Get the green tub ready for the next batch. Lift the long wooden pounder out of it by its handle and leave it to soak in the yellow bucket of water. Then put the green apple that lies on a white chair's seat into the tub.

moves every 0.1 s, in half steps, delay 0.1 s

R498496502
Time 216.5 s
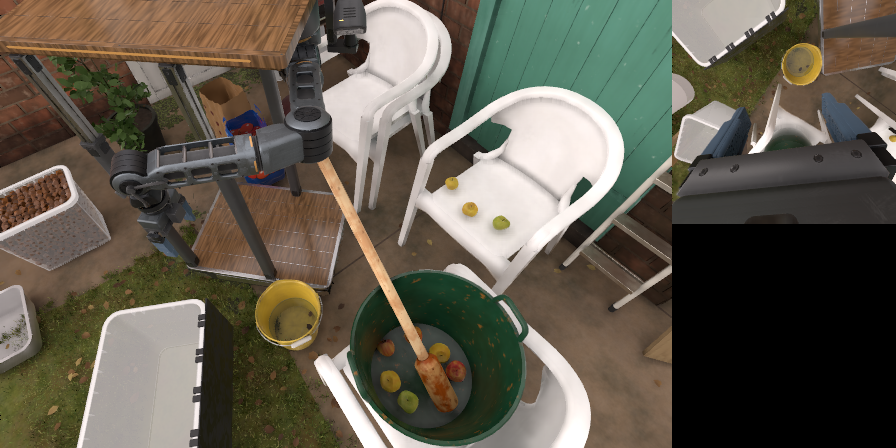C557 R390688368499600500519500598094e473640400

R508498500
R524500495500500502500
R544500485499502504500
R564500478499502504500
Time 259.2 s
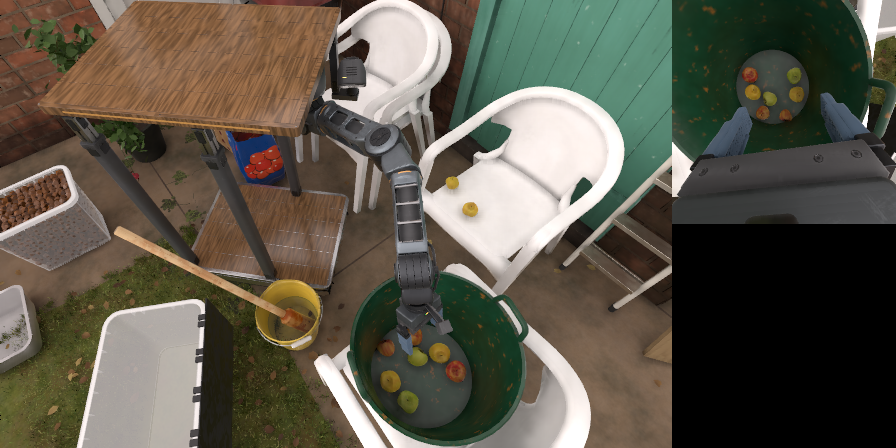C557 R535730316515594469424491436091e519677423

hold
hold
hold
hold
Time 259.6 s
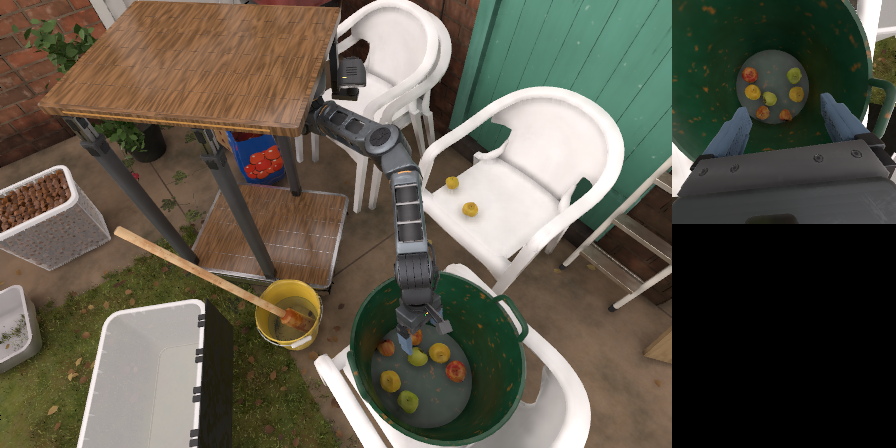C557 R535730316515594469424491436091e519677423

done
